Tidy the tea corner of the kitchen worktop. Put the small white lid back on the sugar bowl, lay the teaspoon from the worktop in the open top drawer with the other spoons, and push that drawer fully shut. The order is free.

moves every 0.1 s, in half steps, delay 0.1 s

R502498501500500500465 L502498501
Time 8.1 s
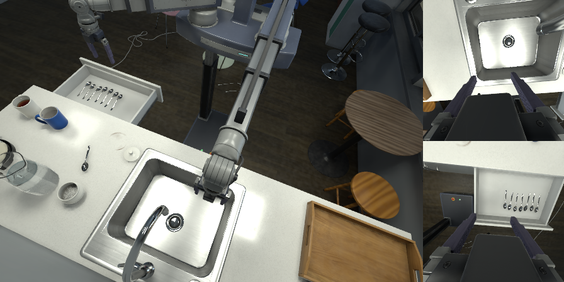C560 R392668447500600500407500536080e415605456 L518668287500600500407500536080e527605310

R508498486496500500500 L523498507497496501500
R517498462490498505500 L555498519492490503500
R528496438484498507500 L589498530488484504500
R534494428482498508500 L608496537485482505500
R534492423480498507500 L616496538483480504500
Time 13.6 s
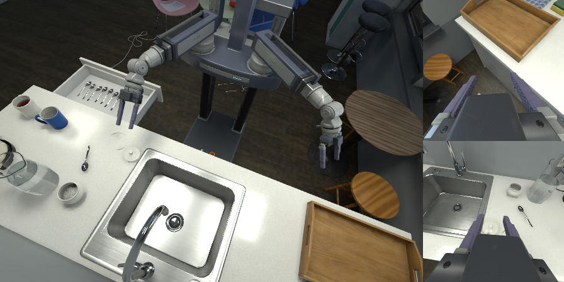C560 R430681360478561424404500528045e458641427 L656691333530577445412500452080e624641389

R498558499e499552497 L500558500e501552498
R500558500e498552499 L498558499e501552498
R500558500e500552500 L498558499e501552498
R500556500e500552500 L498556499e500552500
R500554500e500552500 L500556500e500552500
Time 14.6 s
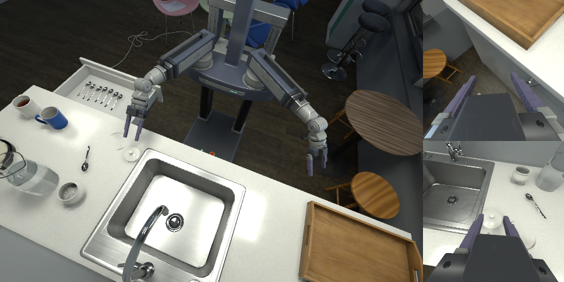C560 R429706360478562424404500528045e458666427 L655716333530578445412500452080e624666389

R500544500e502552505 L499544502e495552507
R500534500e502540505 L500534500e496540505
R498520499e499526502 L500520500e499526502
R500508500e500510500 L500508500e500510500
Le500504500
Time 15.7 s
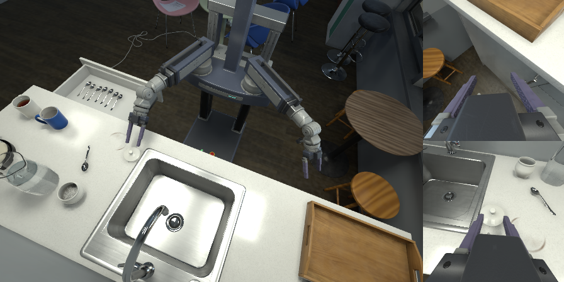C560 R429716358478562425404500528045e458677425 L655725333531576443412500452080e624677390

R492518465512500496500
R495514474510500497500
R496508488
hold
hold
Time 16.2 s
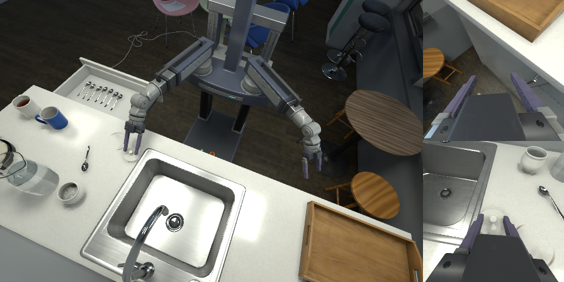C560 R427720350480569431404500528045e454677414 L655725333531576443412500452080e624677390

R500498500500500500495
hold
hold
R500498500500500500495
hold
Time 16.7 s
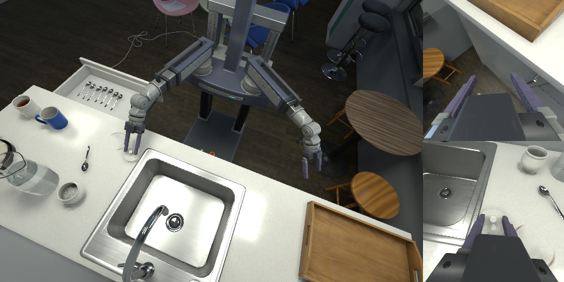C560 R427720350480570431404500528036e454677414 L655725333531576443412500452080e624677390

R500498500500500500495
hold
R498498499500500500495
hold
R500500500502500501495
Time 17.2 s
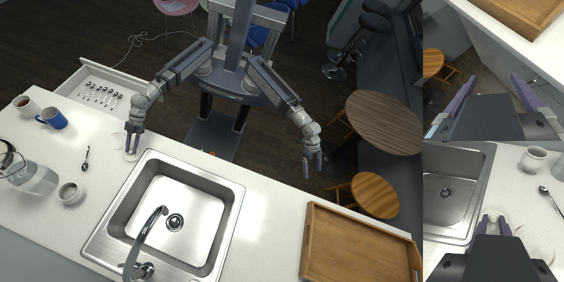C560 R427720350480569431404500528025e454677414 L655725333531576443412500452080e624677390

R500500500
R500498500500500500495
hold
R499498502500500500495
hold
hold
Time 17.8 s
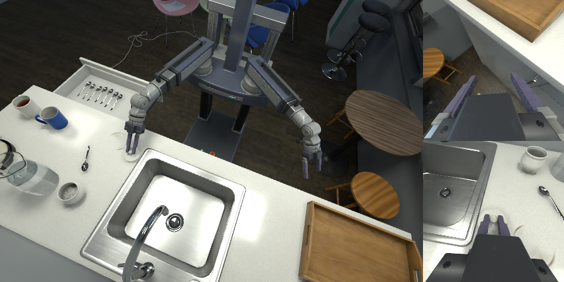C560 R427720350480569431404500528019e454677414 L655725333531576443412500452080e624677390

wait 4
R498498499
hold
hold
R500498500
hold
R500496500 L500496500
R500488500e500490500 L500488500e500490500
R500472500e500474500 L500472500e500474500
R500454500e499460502 L500454500e499460502
R499440502e500450504 L500438500e498450506
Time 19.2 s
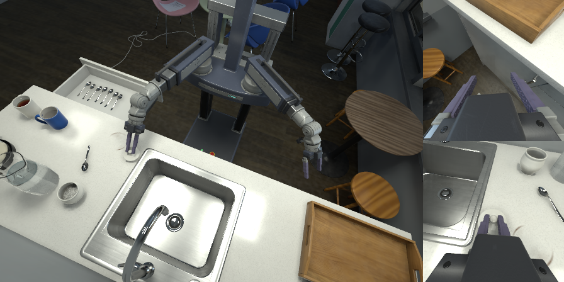C560 R427719350480570431404500528019e454675414 L655723333531577444412500452080e624675390

R499434502e502448507 L499432502e495448507
R499436502e502448505 L499436502e498448506
R500444500e500450500 L500442500e500450500
R500456500e498452495 L501456498e503452493
L500474500
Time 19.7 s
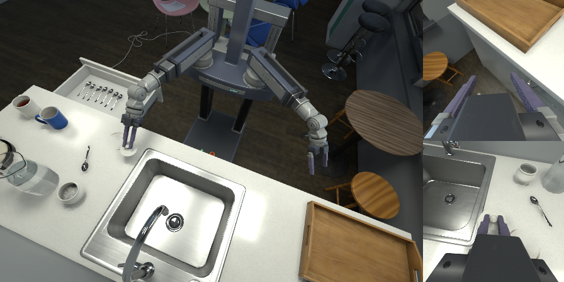C560 R427706350480569430404500528019e454663414 L655710333532576443412500452080e624663391

hold
hold
hold
hold
R481494482498500499500
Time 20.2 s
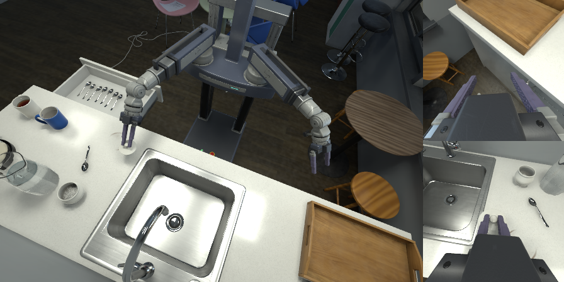C560 R427703350480570431404500528019e454659414 L655707333531576443412500452080e624659390

R461492461497500501500
R438490438496500500500
R427490427496500500500
R421490420495500502500
R418490417495500502500
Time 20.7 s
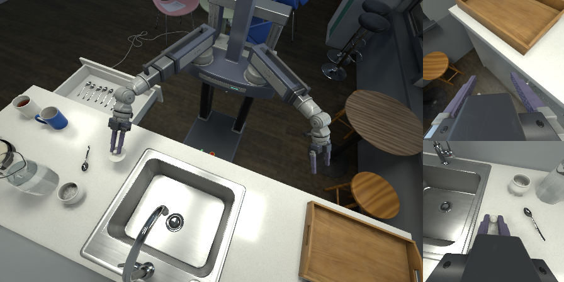C560 R418702340480568429404500528019e445659405 L655707333531576443412500452080e624659390

R417492416
R417494416
R418498417
R418500417503500499500
R420504420
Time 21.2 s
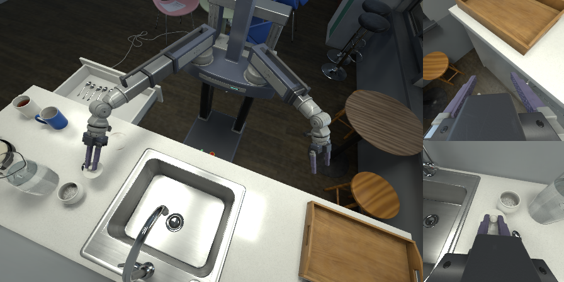C560 R397701319479566428404500528019e427659386 L655707333531576443412500452080e624659390

R423506423505500498500
R432508431504500500500
R441506441504500500500
R458504458
R471500474
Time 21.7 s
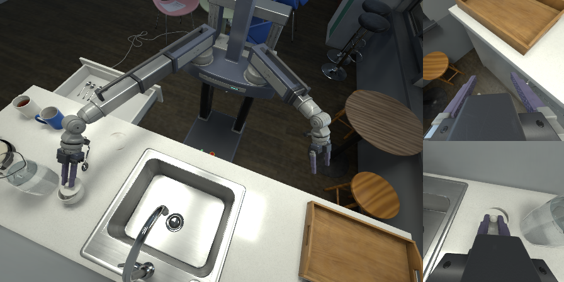C560 R382702303480569430404500527019e409659367 L655707333531576444412500452080e624659390

R486498486
R493498495500502500500
hold
hold
hold
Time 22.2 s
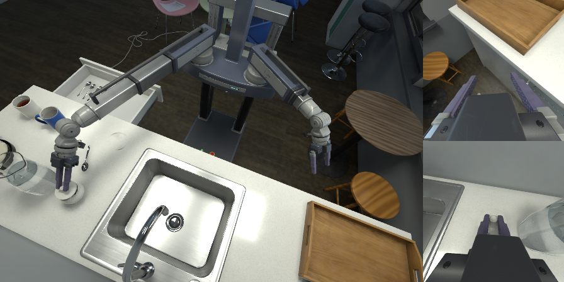C560 R378703300480569431404500528019e406659363 L655707333531576444412500452080e624659390

hold
hold
R500498500
R501498498
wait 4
R499506502e498508499 L500506500e500508500
R499516502e498518499 L500516500e500518500
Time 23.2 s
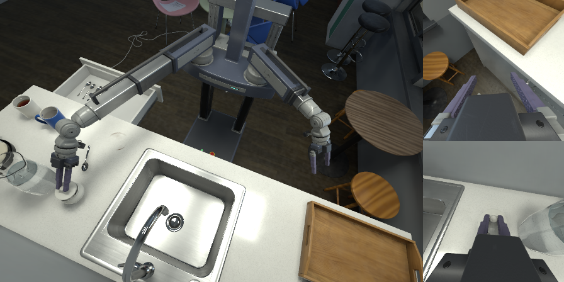C560 R378703299480570431404500528019e406659362 L655707333531576444412500452080e624659390

R500522500e498524499 L500522500e500524500
R500516500e498518499 L500516500e500518500
hold
hold
hold
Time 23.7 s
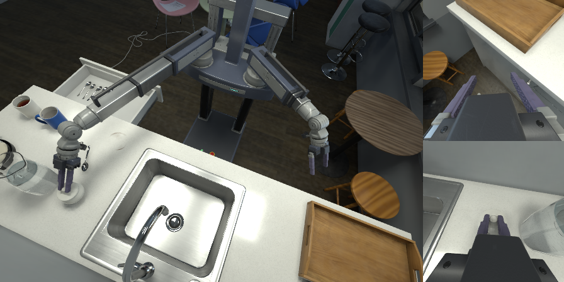C560 R378706299480569431404500528019e406663362 L655711332531576444412500452080e624663390

R500500500500500500513
L499498502
hold
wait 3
R501498503
R505490519495500502500
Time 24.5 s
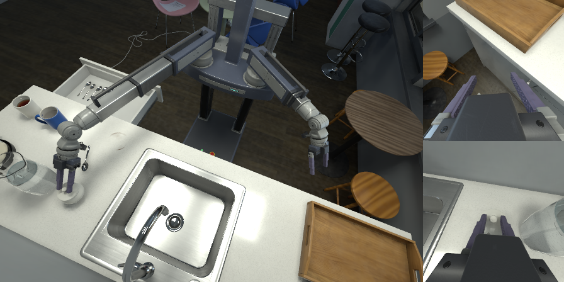C560 R378706299480570431404500528032e406663362 L655711333531576444412500452080e624663390

R512478541488498504500
R516466570481496504500
R517462590479492505500
R510470601486482503500
R503484604493470502500
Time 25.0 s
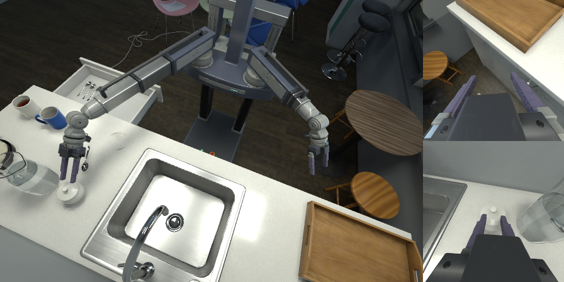C560 R380702308480563425404500527032e409663377 L655711333531576444412500452080e624663390

R493498602500462500500
R486506602504460500500
R484510597506462500500
R482512592508466501500
R483510577506472500500
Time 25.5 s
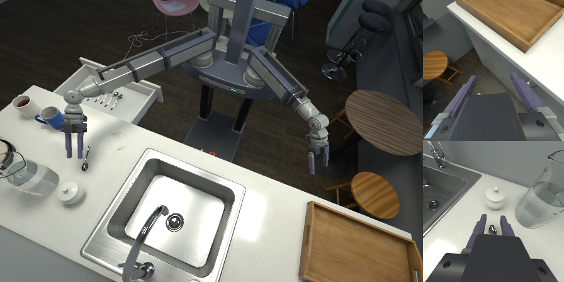C560 R380701332499561421400500502032e398663400 L655711333531576444412500452080e624663390

R485508561506478500500
R491504535504486500500
hold
hold
R500500500
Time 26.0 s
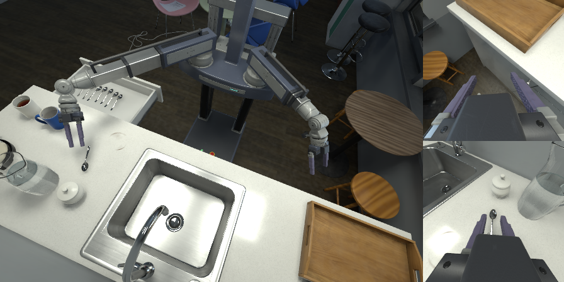C560 R376703347513564424402500483032e389663408 L655710333531576444412500452080e624663390

hold
R500502500 L500500500
R500512500e500514500 L500512500e500514500
R500530500e500532500 L500530500e500532500
R500548500e501546498 L500550500e501546498
R500558500e501552498 L500558500e501552496
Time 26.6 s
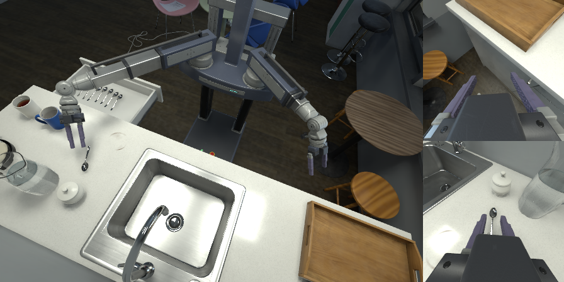C560 R376706347513564425401500483032e389665408 L655714333531577444412500452080e624665390

R500556500e501552498 L500558500e501552496
R500548500e499552502 L500548500e499552502
R500532500e499536502 L500532500e499536504
hold
hold
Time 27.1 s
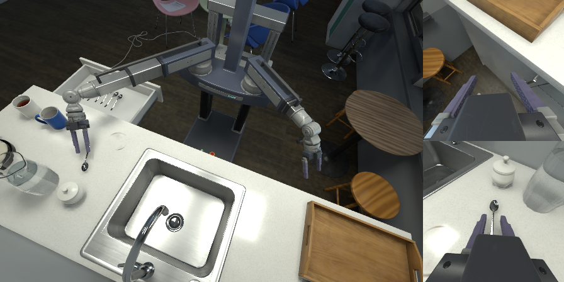C560 R376717346513564425401500483032e389677408 L655725333531576444412500452080e624677390

hold
hold
hold
R504512491508500501500
R505526482516500502500
R507536477523500502500
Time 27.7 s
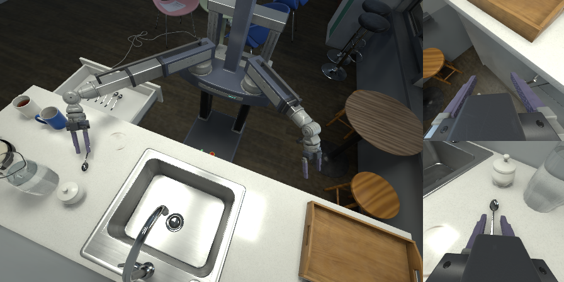C560 R377719346513566426401500483032e389677407 L655725333531576444412500452080e624677390

R505536482524500505500
R502528490520502503500
R501520496514502503500
R500510500508500501500
hold
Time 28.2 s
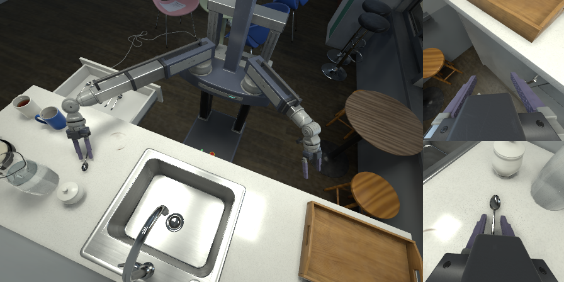C560 R377725343510577437401500484032e390677398 L655725333531577444412500452080e624677390

hold
R500498500500500500495
hold
hold
hold
R500498500500500500495
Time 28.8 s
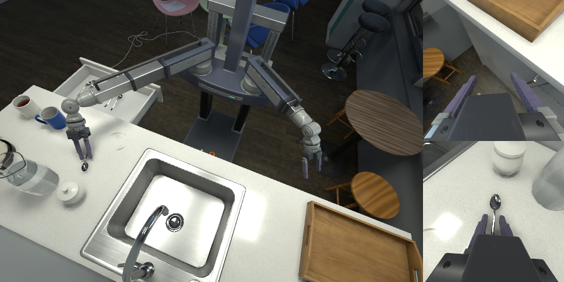C560 R377726343511578438401500483027e390677397 L655725333531577444412500452080e624677390

hold
R500498500500500500495
hold
R500498500500500500495
hold
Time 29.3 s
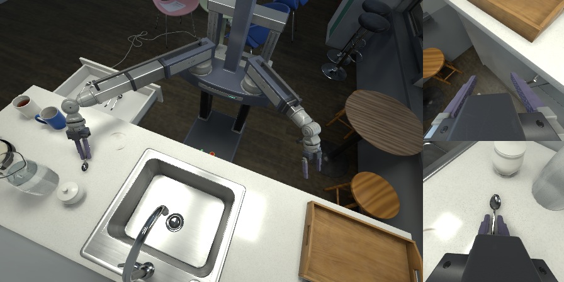C560 R377726343511578438401500483012e390677397 L655725333531577444412500452080e624677390

R499498502500500500497
hold
R500498500500500500497
hold
hold
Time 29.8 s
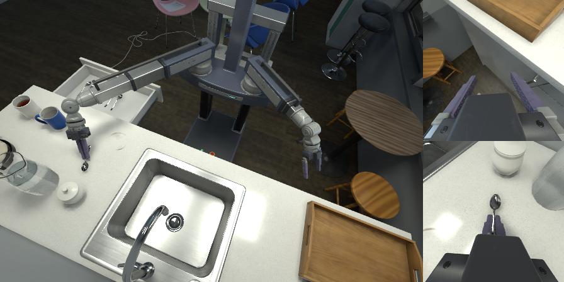C560 R377726343511578438401500483005e390677397 L655725333531577444412500452080e624677390

hold
R500484506490500498500
R501470515480502497505
R499458540474506496500
R500456566474510496500
R499470598482514497500
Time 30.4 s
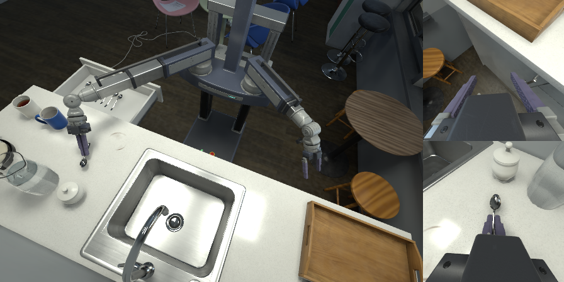C560 R377721347511570429401500485005e390677404 L655725333531577444412500452080e624677390

R499486618492518499500
R500500629500520500500
R498504632504520501500
R497506630504520501500
R498506628504520500500
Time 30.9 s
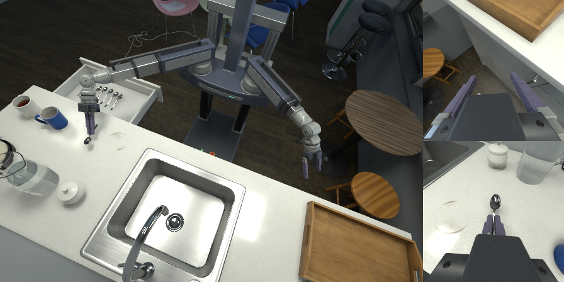C560 R377718375500566425400500500005e398677431 L655725333531577444412500452080e624677390

R498506628504522500500
R498506632504522500500
R499504630504520500500
R498504628504520500500
R498504628504520500500
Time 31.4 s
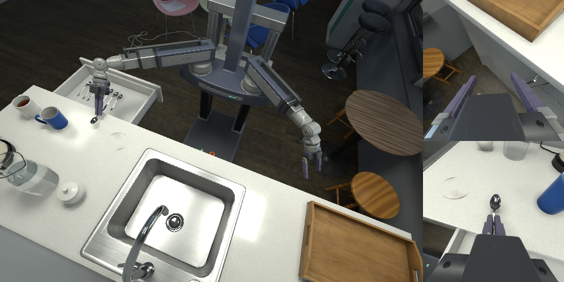C560 R376720402489568428401500515005e407677456 L655725333531576444412500452080e624677390

R498506628504520500500
R498504626504520500500
R498504617503520499500
R497504595503516499500
R497504574503512499500
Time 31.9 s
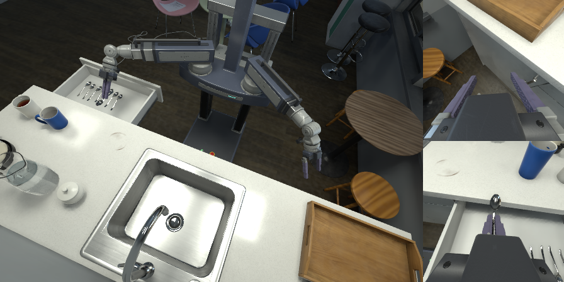C560 R376721435477570432405500533005e415677478 L655725333531576444412500452080e624677390

R499502540
hold
R499500502
hold
hold
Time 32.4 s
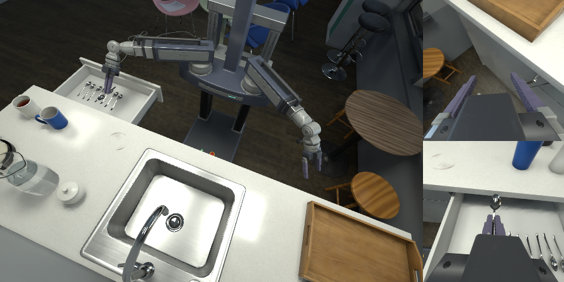C560 R376721442475571434407500536005e417677485 L655725333531576444412500452080e624677390

hold
R501500498
R501506498e503508499 L500506500e500508500
R501518498e503520499 L500518500e500520500
R500534500e502536501 L500534500e500536500
R500548500e501544498 L501548498e503544497
R500560500e500552496 L501560498e505552493
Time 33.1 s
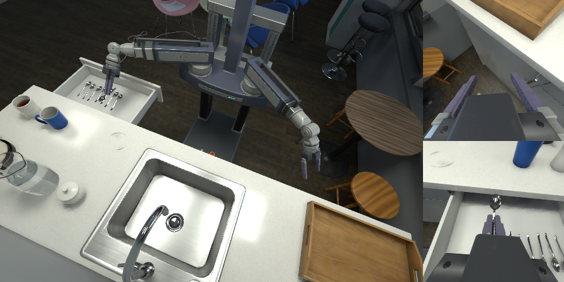C560 R376724442475571434407500536005e417680485 L655728333531576443412500452080e624680390

R501564498e498552493 L501564498e505552493
R500562500e500552496 L500564500e504552495
R500560500e499552497 L500562500e501552496
R500556500e500552500 L500558500e500552500
R500556500e501552498 L500556500e500552500
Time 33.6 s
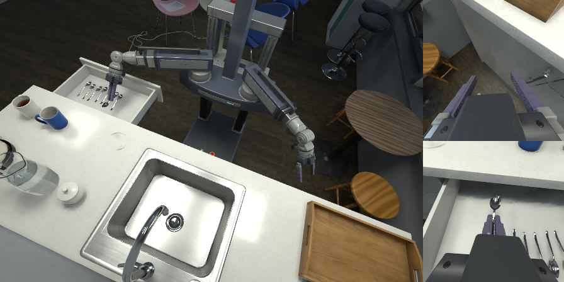C560 R376738442475572435407500536005e416692484 L655741333530578445412500452080e624692389

R500556500e501552498 L500556500e500552500
R500556500e501552498 L500556500e500552500
R500556500e501552498 L500558500e501552498
R500554500e501552498 L500556500e500552500
R500548500e503552503 L500548500e499552504
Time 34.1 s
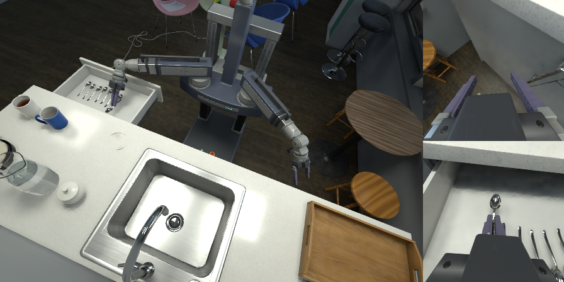C560 R376750442475572435407500536005e417705484 L655753333530578445412500452080e624705389

R500534500e503540503 L501534498e498540506
hold
R501502498
L500498500
hold
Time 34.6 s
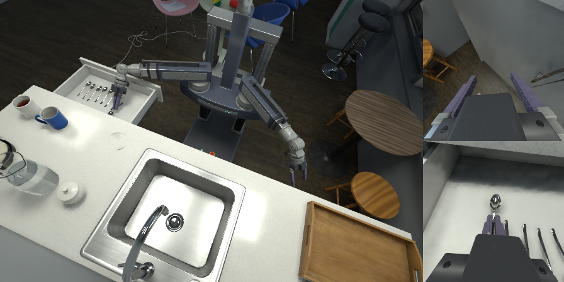C560 R376757442475571434407500536005e417712485 L655760333531576443412500452080e624712390

hold
R499506502504502500500
R500514504508502497500
R500518504510500495500
R500518506510500495500
